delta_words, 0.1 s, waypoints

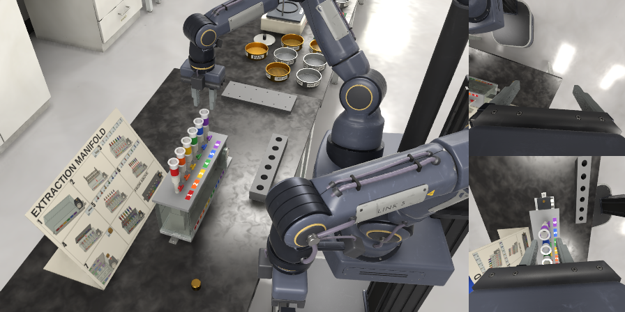R -81 797 991, 0 100 0, 94 0 -33, 37. L 82 683 352, 0 100 0, -8 0 -100, 110. Base. Camera 1115, 0 71 70, 100 0 0

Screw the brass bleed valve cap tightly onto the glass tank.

R right 11 up 4 near 38 tipaway 0 open 7 L right 0 B500500500
